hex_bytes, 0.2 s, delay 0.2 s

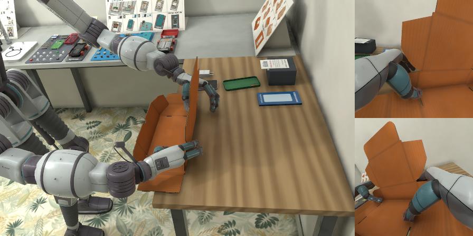R -71 749 771, 31 50 81, 94 -30 -17, 91, tips 27 0 151, 29 111 155, 6 111 154. L 10 751 982, 10 70 -70, -97 23 9, 68, tips 23 -14 153, 30 -102 154, 6 -102 155. Base. Camera 1531, -7 62 78, 99 11 0

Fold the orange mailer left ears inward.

7CD7E88258008008002D38008008008008008008008008008008008008008008008F37F380A800800800800800800800800800800
